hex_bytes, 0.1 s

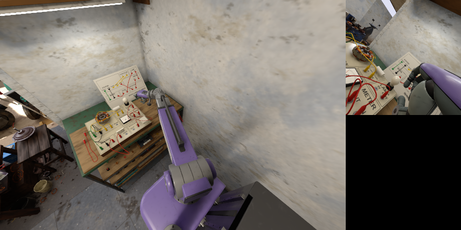R -274 643 699, -41 89 21, -82 -46 34, 7, tips 18 29 104, 18 66 105, 6 36 87, -8 31 78, -18 32 70. Base. Head -42 50. Camera 1673, 0 76 65, 100 0 0

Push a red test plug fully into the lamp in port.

6F574C8048156FB73DEC0800800800800800800800800800800800800800800800800800800800800
